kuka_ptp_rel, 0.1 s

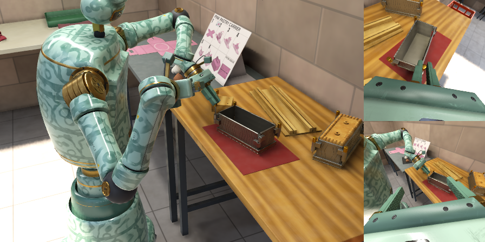R joints 41 46 26 121 -101 122 -73, 375 -279 333, 23 91 -35, 96 -16 22, 110. L joints 110 37 -109 130 -158 60 58, 486 27 133, 58 -50 -65, -66 -75 -2, 11. Torso joints 276. Base. Camera 423 -1275 799, -4 87 -50, 100 3 -4

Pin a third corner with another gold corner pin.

L: PTP_REL {A1 -0.39, A2 -0.20, A3 -0.04, A4 -0.09, A5 -0.53, A6 0.14, A7 0.17}
L: GRIP(0.0)
